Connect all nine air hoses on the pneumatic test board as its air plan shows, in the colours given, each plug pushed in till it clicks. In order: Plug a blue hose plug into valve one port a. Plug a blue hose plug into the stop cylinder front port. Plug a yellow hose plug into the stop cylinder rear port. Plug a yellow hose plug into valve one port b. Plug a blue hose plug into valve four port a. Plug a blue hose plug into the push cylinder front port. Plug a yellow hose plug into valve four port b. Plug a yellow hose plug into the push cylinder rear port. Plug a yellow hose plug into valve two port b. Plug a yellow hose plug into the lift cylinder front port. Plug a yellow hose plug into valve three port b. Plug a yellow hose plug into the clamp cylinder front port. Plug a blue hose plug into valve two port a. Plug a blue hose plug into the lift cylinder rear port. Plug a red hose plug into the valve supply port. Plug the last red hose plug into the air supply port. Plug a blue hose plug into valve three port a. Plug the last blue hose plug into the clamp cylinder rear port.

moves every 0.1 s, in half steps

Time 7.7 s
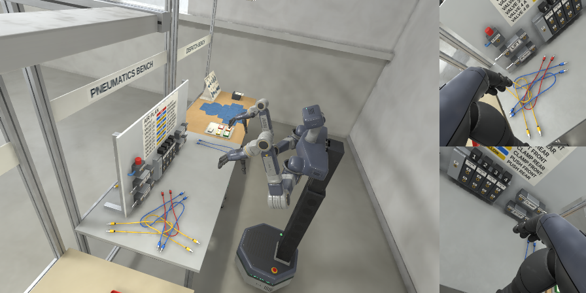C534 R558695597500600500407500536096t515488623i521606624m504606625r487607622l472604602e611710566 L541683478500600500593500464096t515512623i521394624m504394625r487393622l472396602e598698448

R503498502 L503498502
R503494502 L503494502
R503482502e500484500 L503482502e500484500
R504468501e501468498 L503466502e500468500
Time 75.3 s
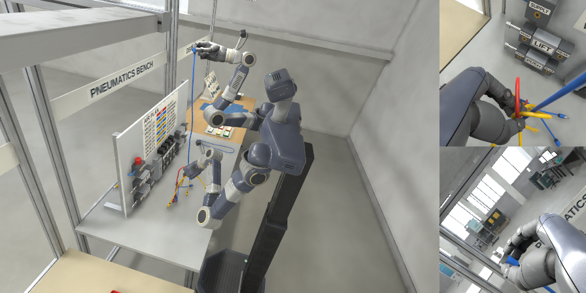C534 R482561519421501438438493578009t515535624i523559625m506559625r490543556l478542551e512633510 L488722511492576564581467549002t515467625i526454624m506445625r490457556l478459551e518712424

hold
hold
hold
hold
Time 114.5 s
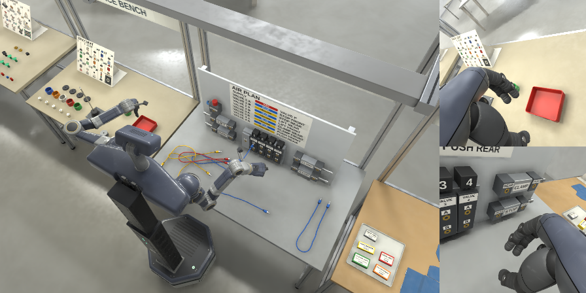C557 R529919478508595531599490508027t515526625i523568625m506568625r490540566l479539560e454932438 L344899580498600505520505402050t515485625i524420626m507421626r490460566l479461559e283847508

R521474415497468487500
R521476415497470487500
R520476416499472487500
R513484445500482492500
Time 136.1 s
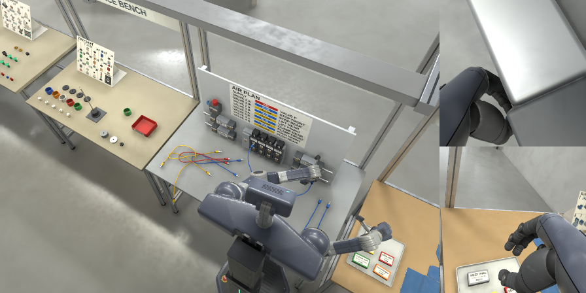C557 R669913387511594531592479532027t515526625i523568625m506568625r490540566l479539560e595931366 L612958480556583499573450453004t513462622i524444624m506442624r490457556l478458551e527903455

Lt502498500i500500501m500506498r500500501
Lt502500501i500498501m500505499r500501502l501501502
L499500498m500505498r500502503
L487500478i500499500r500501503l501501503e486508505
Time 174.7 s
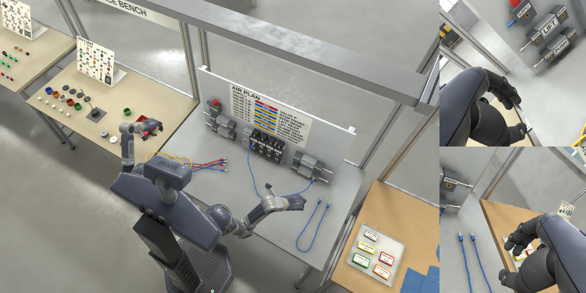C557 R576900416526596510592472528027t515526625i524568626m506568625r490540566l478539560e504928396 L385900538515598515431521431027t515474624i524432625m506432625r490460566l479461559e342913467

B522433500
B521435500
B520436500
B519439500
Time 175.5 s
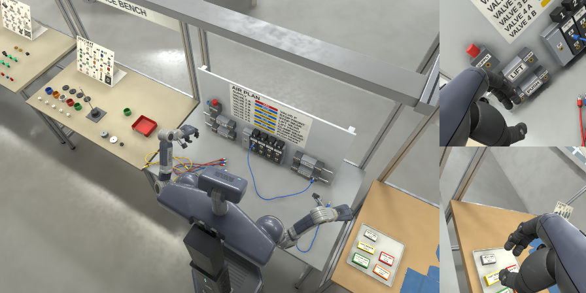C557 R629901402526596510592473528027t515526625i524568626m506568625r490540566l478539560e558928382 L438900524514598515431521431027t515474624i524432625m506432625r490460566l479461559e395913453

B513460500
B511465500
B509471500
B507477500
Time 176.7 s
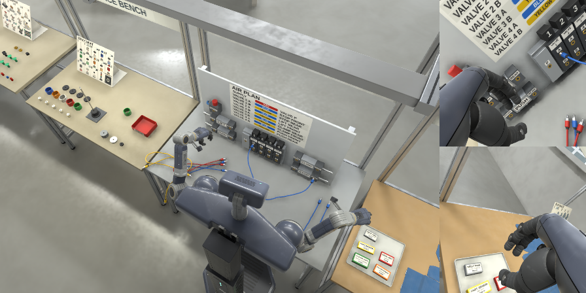C557 R647900397526596510592472528027t515526625i524568626m506568625r490540566l478539560e579928376 L456900519515598515431521431027t515474624i524432625m506432625r490460566l479461559e417913447

L475530501498500501500
L447562506493502502500
L436574508491502502500
L438574508491502502500
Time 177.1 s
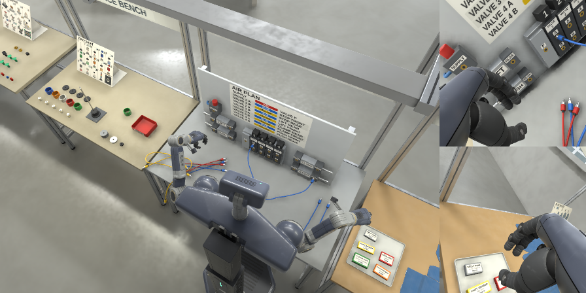C557 R647900397526596510592472528027t515526625i524568626m506568625r490540566l478539560e579928376 L447911521514598511430517431027t515474624i524432625m506432625r490460566l479461559e418916443

L440574509491502502500
L440574509491500502500
L440572509493500502500e493500488
L438572508493502502500
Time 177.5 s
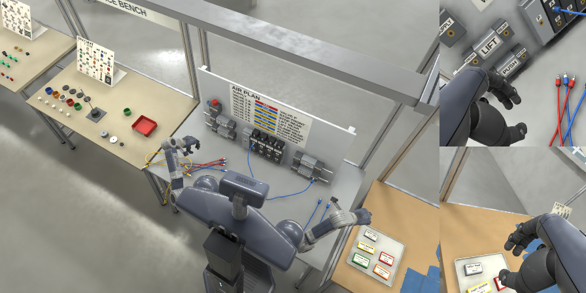C557 R647900397526596510592472528027t515526625i524568626m506568625r490540566l478539560e579928376 L432929523513599503429511430027t515474624i524432625m506432625r490460566l479461559e418917440

L436572508493502502500
L440572509493500502500
L440572509493500504500
L442570509491502504500
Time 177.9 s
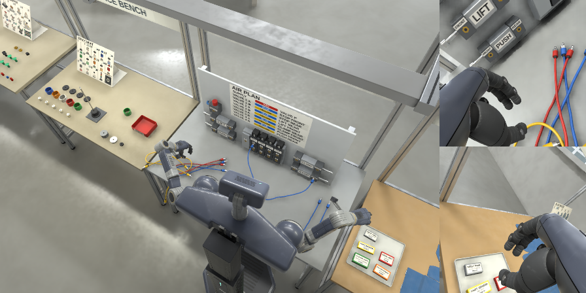C557 R647900397526596510592472528027t515526625i524568626m506568625r490540566l478539560e579928376 L418946525511599497428506431027t515474624i524432625m506432625r490460566l479461559e416915441

L444566508493500502500
L453556506495500503500
L473532501
L490508497
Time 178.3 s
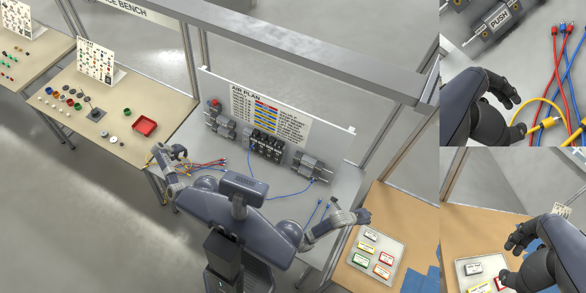C557 R647900398526596510592472528027t515526625i524568626m506568625r490540566l478539560e579928376 L410956527510599493428503431027t515474624i524432625m506432625r490460566l479461559e414912445

hold
hold
hold
hold
L500498500
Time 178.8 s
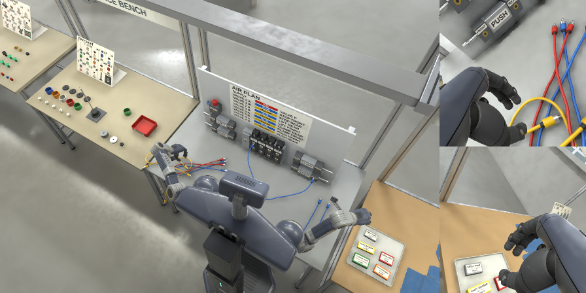C557 R647900397526596510592472528027t515526625i524568626m506568625r490540566l478539560e579928376 L410956527510599493428503431027t515474624i524432625m506432625r490460566l479461559e414912445

hold
hold
hold
L510522484500504500500t500496500i500504500m500505500
L520546470500508500500
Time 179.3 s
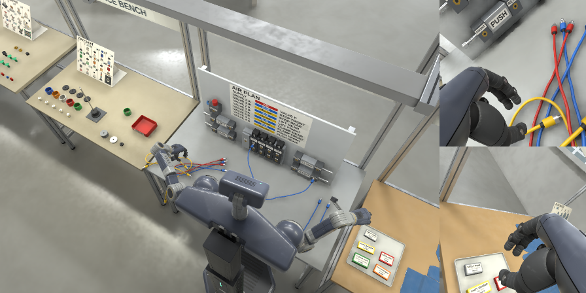C557 R647900397526596510592472528027t515526625i524568626m506568625r490540566l478539560e579928376 L410956527510599493428503431027t515474624i524432625m506432625r490460566l479461559e415913445

L523554467500508500500t500496500i500504500m500504500e513522475
L518552470500508500500t500493499i500504499m500503499r500500499
L512546480t500499500i500501500m500500499r500500501
L505540489m500499500r500500501
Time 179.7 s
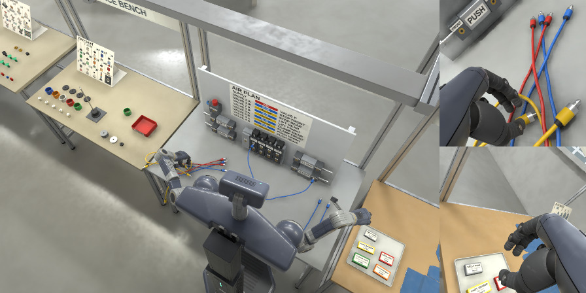C557 R647900397526596510592472528027t515526625i524568626m506568625r490540566l478539560e579928376 L414968520510599492424503435015t515468624i524438625m506438625r490460566l479461559e418917440

L503528497
L501520498
L501510498
Lr500500499
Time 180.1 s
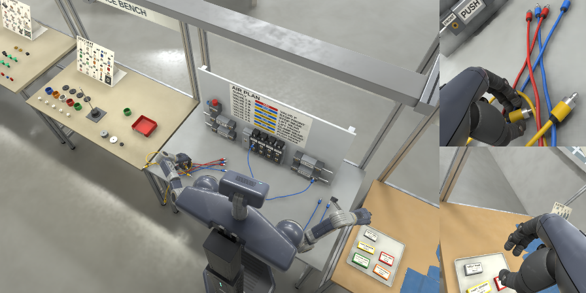C557 R647900397526596510592472528027t515526625i524568626m506568625r490540566l478539560e579928376 L415974520510599493424503435018t515470624i524437625m506437625r490460567l479461559e419917441

hold
hold
hold
L492500490m500500501
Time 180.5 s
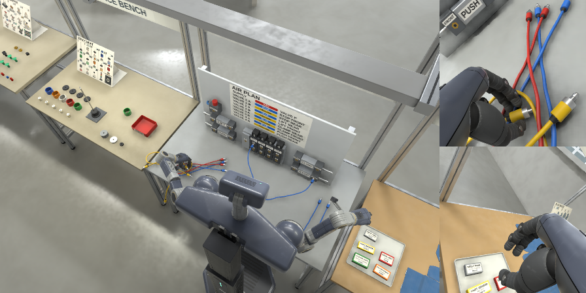C557 R647900397526596510592472528027t515526625i524568626m506568625r490540566l478539560e579928376 L415974520510599493424503435018t515470624i524437625m506437625r490460566l479461559e419917441

L486498484
L487500486
hold
Lm500502500
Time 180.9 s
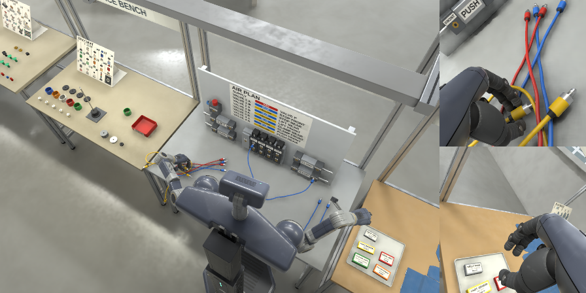C557 R647900397526596510592472528027t515526625i524568626m506568625r490540566l478539560e579928376 L413974518510599493424503436019t515470624i524437626m506435626r490460566l479461559e419918440

hold
hold
Lm500502499
Lt500496500i500505500m500507499
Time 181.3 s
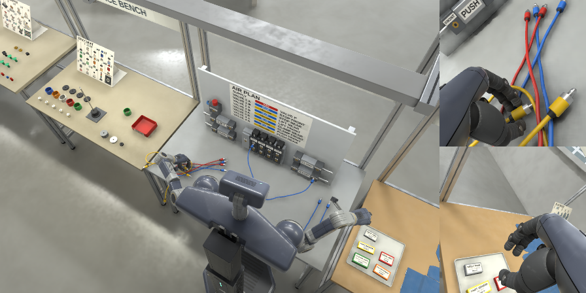C557 R647900397526596510592472528027t515526625i524568626m506568625r490540566l478539560e579928376 L413974518510599493424503436018t515470624i524437625m507436626r490460566l479461559e418918440

Lm500506499
Lt500496500i500506500m500505500
Lt500495499i499504499m499503499
Lt501485495i498508497m499508497r500500498l500500498
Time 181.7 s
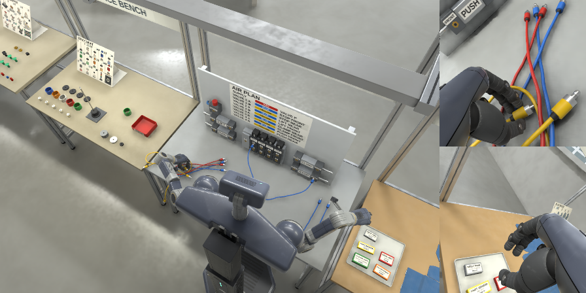C557 R647900397526596510592472528027t515526625i524568626m506568625r490540566l478539560e579928376 L413974518510599493424503435013t515468625i524440626m507439626r490460566l479461559e418918440

Lt502475491i498513495m499512495r500500497l501500497
L499500498t503474490i498514495m499513494
Lr500500497l501499497
Lr500500497
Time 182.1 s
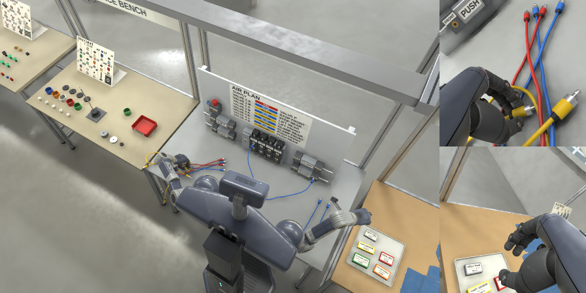C557 R647900397526596510592472528027t515526625i524568626m506568625r490540566l478539560e579928376 L413974518510599493424503435008t515464624i525441626m505441625r490460563l479461557e418918440

Ll500499498
Lr500500497l500500498
hold
L498496499i497515494m500512494r500499497l500499498
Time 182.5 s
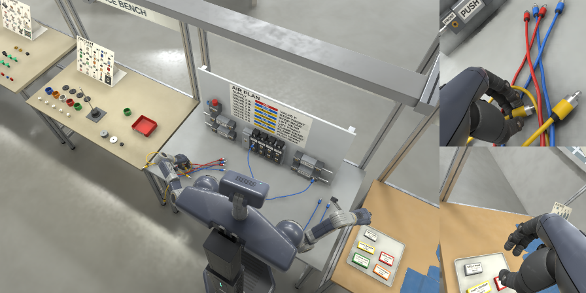C557 R647900397526596510592472528027t515526625i524568626m506568625r490540566l478539560e579928376 L413974518510599493424503435008t515464624i525440626m505441625r490460559l479460553e418918440

L496482501
L495462505
L491440510t503476490r500499498l500499498
L491434510
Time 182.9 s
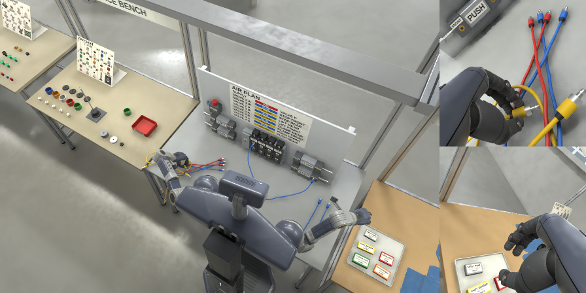C557 R647900397526596510592472528027t515526625i524568626m506568625r490540566l478539560e579928376 L411967519510599493424502435008t514464624i525441626m505442625r490459557l478459552e417916440

L495458505
Lr499498499
hold
hold
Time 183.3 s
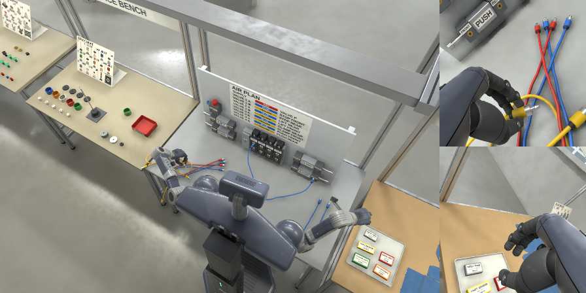C557 R647900397526596510592472528027t515526625i524568626m506568625r490540566l478539560e579928376 L411962520510599492424502435008t514464624i525441626m505442625r490457556l478458550e416915441

hold
hold
hold
hold
